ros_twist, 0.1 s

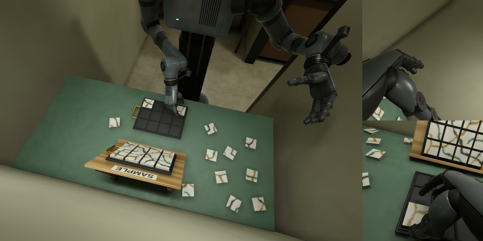R 370 2 51, 1 41 -91, 99 -15 -5, 42, tips 17 6 124, 27 86 125, 6 44 74, -13 40 66. L 478 361 447, 73 -68 -2, -66 -71 24, 96, tips 17 13 122, 29 -106 123, 6 -107 125, -18 -107 121. Base. Camera 797 70 825, -42 -5 -91, -22 97 5

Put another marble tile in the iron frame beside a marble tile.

right_twist: {linear: {x: -0.001, y: -0.173, z: 0.044}, angular: {x: 0.32, y: -0.03, z: -0.64}}
right_gripper: {position: 0.042}
right_thumb: {thumb_x: 0.000, thumb_y: 0.000, thumb_z: 0.000}
right_index: {index_x: 0.000, index_y: 0.000, index_z: 0.000}
right_middle: {middle_x: 0.000, middle_y: 0.000, middle_z: 0.000}
right_ring: {ring_x: 0.000, ring_y: 0.000, ring_z: 0.000}
left_twist: {linear: {x: 0.000, y: 0.000, z: 0.000}, angular: {x: 0.00, y: 0.00, z: 0.00}}
left_gripper: {position: 0.096}
left_thumb: {thumb_x: 0.000, thumb_y: 0.000, thumb_z: 0.000}
left_index: {index_x: 0.000, index_y: 0.000, index_z: 0.000}
left_middle: {middle_x: 0.000, middle_y: 0.000, middle_z: 0.000}
left_ring: {ring_x: 0.000, ring_y: 0.000, ring_z: 0.000}
cmd_vel: {linear: {x: 0.000, y: 0.000}, angular: {z: 0.00}}
